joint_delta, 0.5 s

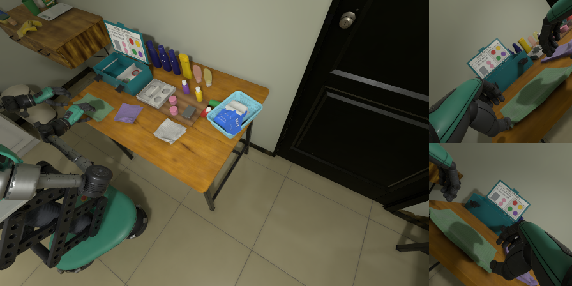R joints 43 27 -78 122 -31 -78 75, 457 44 778, 54 10 -83, 82 15 55, 34, tips 15 22 125, 21 71 125, 4 71 125, -13 71 122, -27 73 109. L joints -21 56 4 131 15 -20 32, 473 233 778, 51 -17 -84, -79 31 -54, 33, tips 15 -23 124, 21 -70 125, 4 -71 125, -12 -72 122, -27 -74 109. Torso joints 171. Base. Camera 230 -888 1528, 42 30 -86, 48 -87 -7

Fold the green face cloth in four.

R557548609564789482362499t500500500i500500500m500501500r500500500l500500500 L688758379496729434519501t500500500i500499500m500500500r500500500l500500500 B500500500
